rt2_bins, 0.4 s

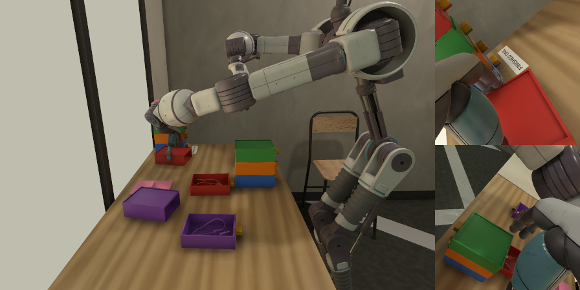R 469 -2 305, -2 -1 -100, -1 100 -1, 119, tips 21 -19 149, 30 135 151, 6 135 152. L 803 -142 42, -1 0 -100, 19 98 -1, 119, tips 21 17 150, 30 -129 154, 6 -120 154. Base. Camera 538 1200 509, 4 -95 -31, -100 -3 -3

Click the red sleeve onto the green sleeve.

0 128 128 128 128 128 128 0 128 128 128 128 128 128 128 128 128 128 128 161 128 128 128 28 128 128 128 128 128 128 128 128 128 128 128 128
